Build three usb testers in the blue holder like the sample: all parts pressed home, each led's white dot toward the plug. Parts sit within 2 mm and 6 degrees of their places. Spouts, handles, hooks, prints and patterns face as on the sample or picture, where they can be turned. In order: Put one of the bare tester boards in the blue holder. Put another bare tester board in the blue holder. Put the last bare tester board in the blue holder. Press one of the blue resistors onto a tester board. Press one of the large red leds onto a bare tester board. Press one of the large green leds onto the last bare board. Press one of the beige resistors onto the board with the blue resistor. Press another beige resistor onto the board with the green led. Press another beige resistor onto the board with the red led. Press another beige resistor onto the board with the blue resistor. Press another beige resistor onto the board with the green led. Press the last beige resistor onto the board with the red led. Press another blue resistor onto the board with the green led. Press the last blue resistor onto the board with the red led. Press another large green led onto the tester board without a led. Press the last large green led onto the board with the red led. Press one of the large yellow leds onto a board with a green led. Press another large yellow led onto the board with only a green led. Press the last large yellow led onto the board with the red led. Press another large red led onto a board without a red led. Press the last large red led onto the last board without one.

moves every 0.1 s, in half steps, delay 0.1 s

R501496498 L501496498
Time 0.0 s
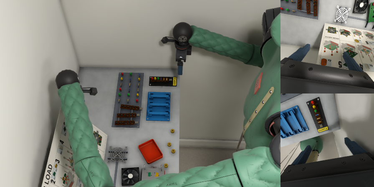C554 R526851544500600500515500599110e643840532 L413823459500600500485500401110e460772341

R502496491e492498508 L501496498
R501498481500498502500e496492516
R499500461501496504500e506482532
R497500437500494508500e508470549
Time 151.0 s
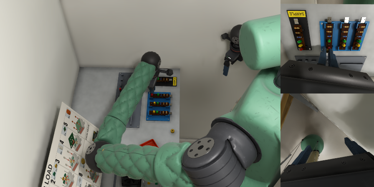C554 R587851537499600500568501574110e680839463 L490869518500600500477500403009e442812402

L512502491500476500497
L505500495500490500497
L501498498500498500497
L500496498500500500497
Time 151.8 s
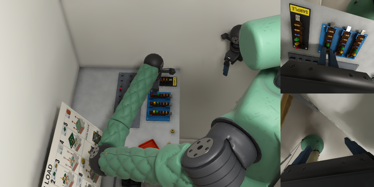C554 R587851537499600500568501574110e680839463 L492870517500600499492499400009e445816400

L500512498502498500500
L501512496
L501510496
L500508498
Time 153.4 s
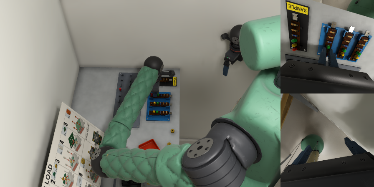C554 R587852537499600500568501574110e680839464 L492874517501600500493500400009e446818399

hold
L499500496500500500510
L499500496
hold
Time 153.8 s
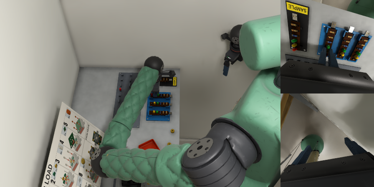C554 R587851537499600500568501574110e680839464 L492874517500600500493500400019e446818399

hold
hold
hold
L500494498
L500488498
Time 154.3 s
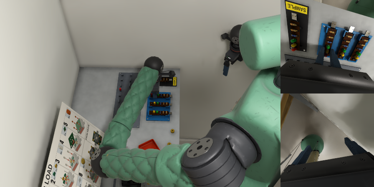C554 R587851537499600500568501574110e680839463 L492874517500600500493500400019e446818399

L500480498
L493474496
L484474492e486484503
L470480487
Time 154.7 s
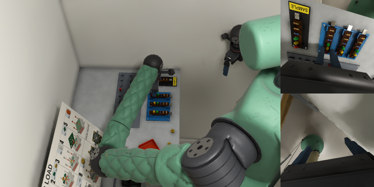C554 R587851537499600500568501574110e680839463 L491870517500600500493500400019e444816399

L455488485
L442496482500502500500
L435500479
L439506480
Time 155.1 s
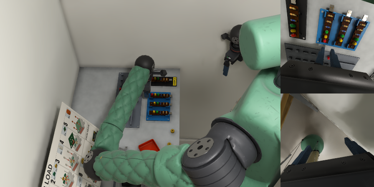C554 R587851537499600500568501574110e680839463 L479869513500600500492500400019e439814393

L446512483
L464512488e488492493
L477510491
hold
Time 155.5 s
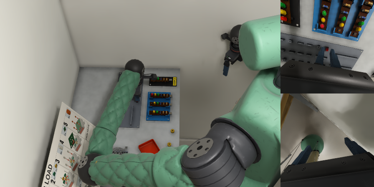C554 R587851537499600500568501574110e681839463 L470872511500600500492500400019e435812390

L499500496
hold
hold
L499504496
L499512496
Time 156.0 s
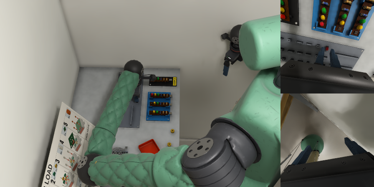C554 R587851537499600500568501574110e680839463 L470872511500600500492500400019e435812389

L500516498
L500514498
L501508498
L501502498500500500492
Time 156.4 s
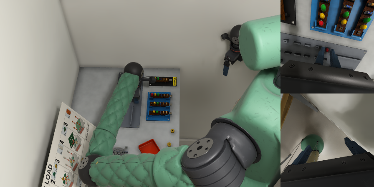C554 R587851537499600500568501574110e680839463 L470876511500600500492500400019e436813389

hold
L500498498500500500496
hold
L501496498502500500497
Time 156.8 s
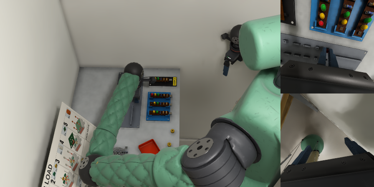C554 R587851537499600500568501574110e680839463 L470876511500600500492500400009e437814389

L501484498
L501470496500502500497
L501462496500510500497
L504464493500524500497
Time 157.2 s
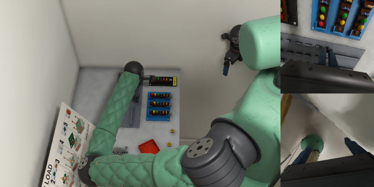C554 R587851537499600500568501574110e680839463 L470872511500600500490500401009e436813389

L509472487500548500497e478470510
L512480483500570500497e471462507
L515490478500588500497e469460508
L521496476500598500497e473462507
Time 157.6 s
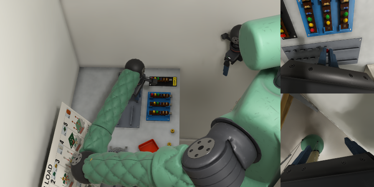C554 R587851537499600500568501574110e680839463 L473868508500600500444500417009e429805389

L519496477500604500497e473460509
L519496477500606500497e474458511
L520498474500604500497e476460510
L520496474500604500497e478460512
